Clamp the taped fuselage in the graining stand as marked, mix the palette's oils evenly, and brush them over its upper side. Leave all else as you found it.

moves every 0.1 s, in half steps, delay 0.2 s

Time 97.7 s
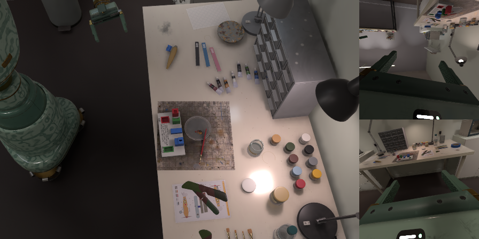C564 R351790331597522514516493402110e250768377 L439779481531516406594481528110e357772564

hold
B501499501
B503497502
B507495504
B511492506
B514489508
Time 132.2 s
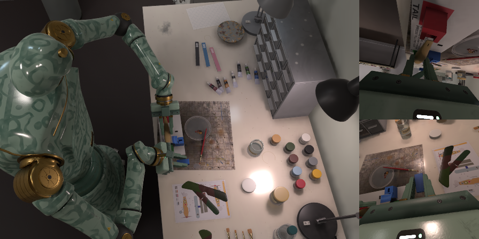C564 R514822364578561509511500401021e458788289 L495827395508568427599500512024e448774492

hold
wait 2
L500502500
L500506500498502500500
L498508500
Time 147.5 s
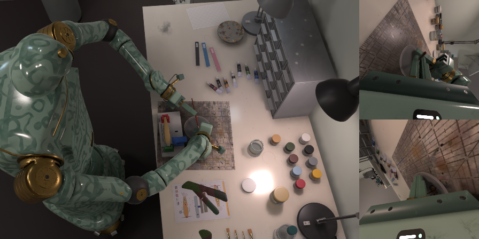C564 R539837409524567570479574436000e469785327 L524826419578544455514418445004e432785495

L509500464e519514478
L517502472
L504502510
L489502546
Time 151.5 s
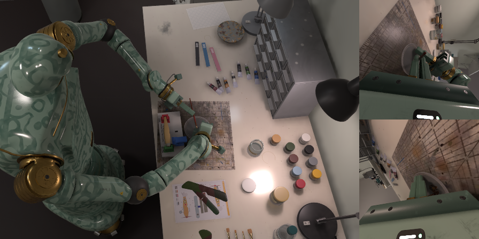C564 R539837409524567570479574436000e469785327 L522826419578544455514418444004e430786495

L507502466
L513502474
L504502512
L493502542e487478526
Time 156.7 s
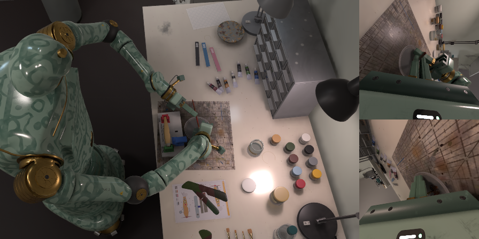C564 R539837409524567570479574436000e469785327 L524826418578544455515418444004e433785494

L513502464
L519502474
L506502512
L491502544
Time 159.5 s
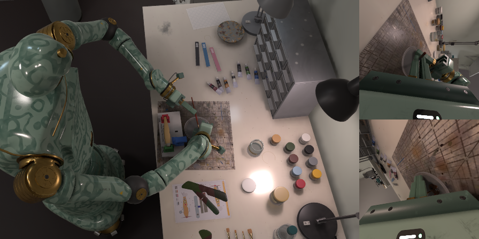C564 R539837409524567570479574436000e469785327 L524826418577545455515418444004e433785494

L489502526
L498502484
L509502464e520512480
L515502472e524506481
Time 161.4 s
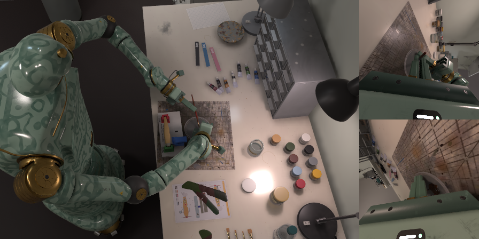C564 R539837409524567570479574436000e469785327 L524826423577544455515418445004e431783496

L502502488
L501502476
L507502468
L511502472
L502502510
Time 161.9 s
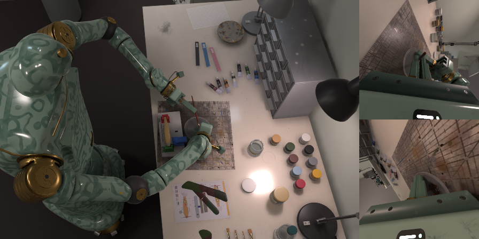C564 R539837409524567570479574436000e469785327 L524826420578544455515418445004e432785495

L487502544
L485502524
L494502482e504506492
L507502460e519512478
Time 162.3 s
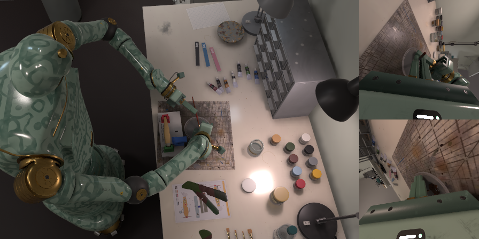C564 R539837409524567570479574436000e469785327 L524826422578544455515418445004e431784496

L515502468
L500502516
L483502552
L483502530
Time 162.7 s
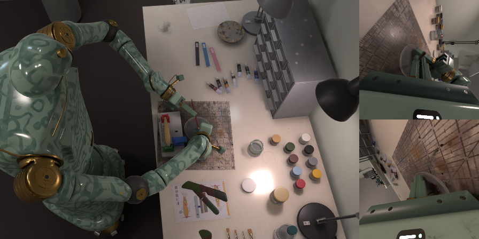C564 R539837409524567570479574436000e469785328 L524826416577545455515418445004e433786493

L494502486
L507502462
L513502470
L502502512
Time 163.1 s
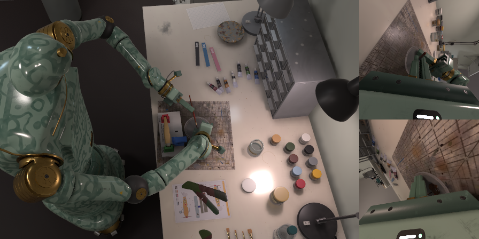C564 R539837409524567570479574436000e469785328 L521826421578544455515418445004e430785496

L487502546
L485502526e484486520
L494502484e504504496
L507502466e518514480
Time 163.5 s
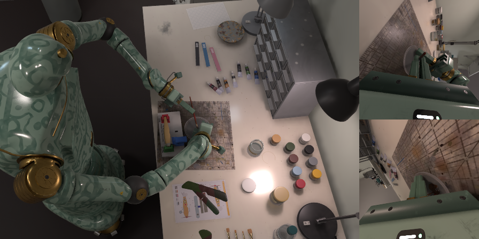C564 R539837409524567570479574436000e469785327 L521826422578544455515418445004e429785496

L513502474e518510482
L502502512e498494506
L487504542e479482527
L485502524e482490516
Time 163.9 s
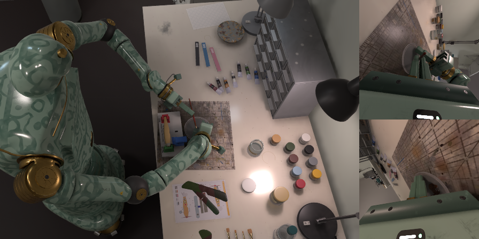C564 R539837409524567570479574436000e469785327 L522826418578545455515418445004e431786494

L492502486e500506494
L505502468e516514482
L513502474e518510484
L504502510e502494504
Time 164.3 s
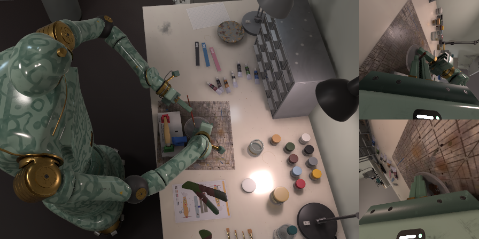C564 R539837409524567570479574436000e469785328 L519826421578544455515418445004e428785497

L491502538e483482524
L489502522
L496502488
L507502470
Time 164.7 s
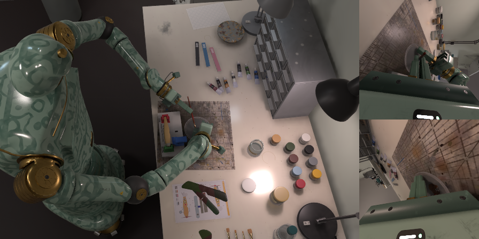C564 R539837409524567570479574436000e469785327 L519826422578544455515418445004e428784497

L515502476
L506502510
L493504538
L488502520
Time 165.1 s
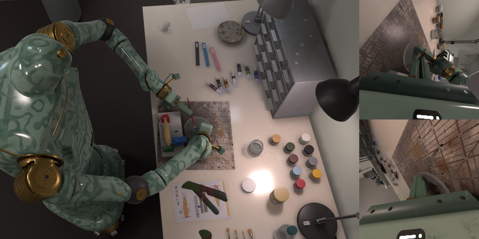C564 R539837409524567570479574436000e469785327 L520826418577545455515418445004e430786495

L496502488
L507502470
L513502476
L504504510
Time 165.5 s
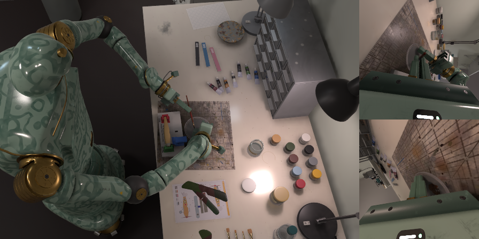C564 R539837409524567570479574436000e469785327 L518826421578545455515418445004e428785497

L493504536e487480524
L491502522e490486516
L494502488e502502496
L505502472
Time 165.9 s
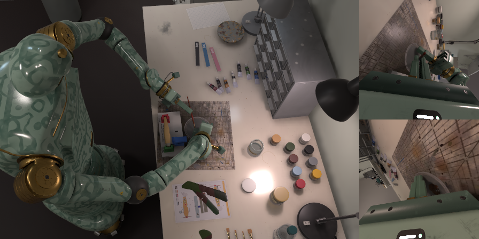C564 R539837409524567570479574436000e469785327 L519826422578544455515418445004e428785497

L513502478
L506502510
L495502534
L490502520
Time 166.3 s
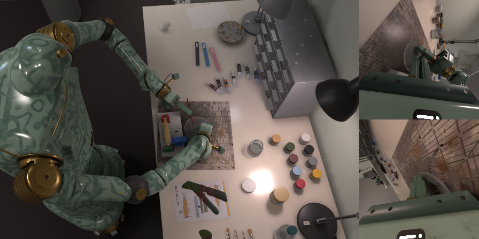C564 R539837409524567570479574436000e469785328 L519826418577545455515418445004e429786495

L496502488
L507502474
L513502478
L506502506
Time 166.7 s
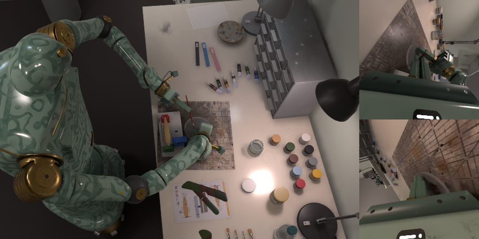C564 R539837409524567570479574436000e469785328 L518826421578544455515418445004e427785497

L495502528
L495502528
L498502512
hold
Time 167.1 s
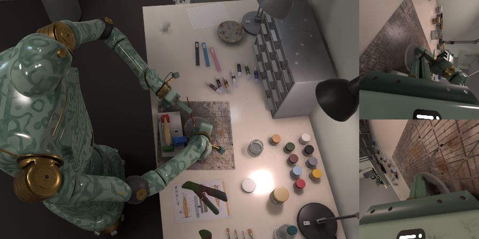C564 R539837409524567570479574436000e469785328 L519826421577544455515418445004e427785497

hold
L500502492
L502502482
L509502474e520508486
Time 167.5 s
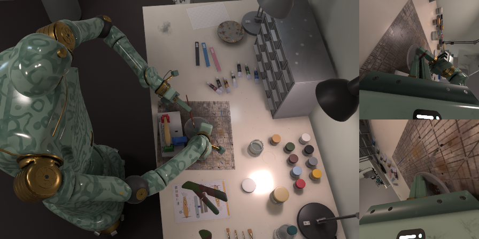C564 R539837409524567570479574436000e469785328 L518826422578544455515418445004e427784497

L515502478e522504487
L504502510e502492506
L491502536
L488502520
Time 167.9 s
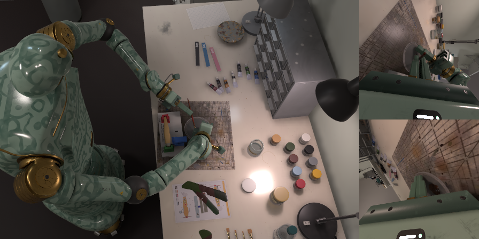C564 R539837409524567570479574436000e469785327 L520826418577545455515418445004e429786495

L496502486
L507502472
L513502478
L506502508
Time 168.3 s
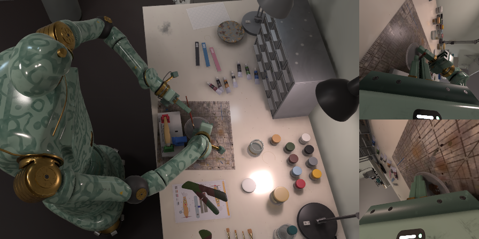C564 R539837409524567570479574436000e469785327 L518826420578545455515418445004e427785497

L493502534
L488502520
L494502488
L507502472
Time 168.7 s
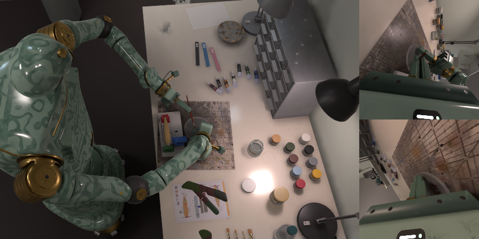C564 R539837409524567570479574436000e469785327 L518826423578544455515418445004e427785497

L513502478
L506502508
L493502532
L488502518e492488514
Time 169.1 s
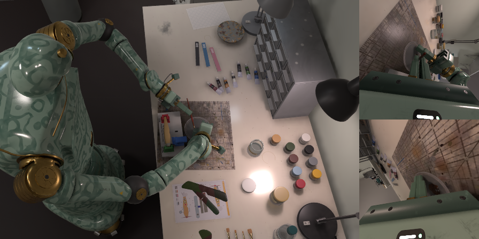C564 R539837409524567570479574436000e469785328 L519826418577545455515418445004e429786495

L496502490
L507502474
L514502480
L504502508
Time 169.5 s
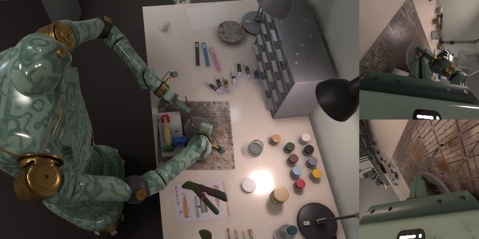C564 R539837409524567570479574436000e469785327 L518826420578544455515418445004e427785497

L493502530
L490502518
L494502488
L505502474
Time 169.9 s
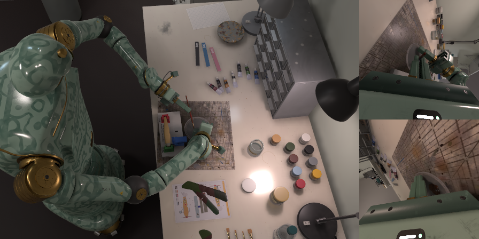C564 R539837409524567570479574436000e469785327 L518826422578544455515418445004e427785497

L514502480
L506502508
L495502530
L490502518
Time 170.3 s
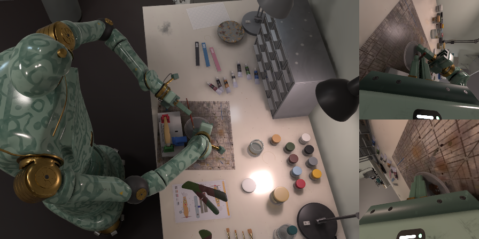C564 R539837409524567570479574436000e469785327 L519826418577545455515418445004e428786495

L496500490
L507502476
L514502480
L506502508e506490506
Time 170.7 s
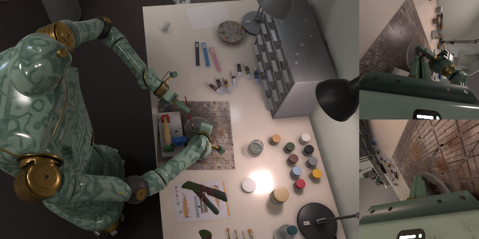C564 R539837409524567570479574436000e469785327 L517826420577545455515418445004e426785497

L495502530
L490502518
L496502490
L507502476
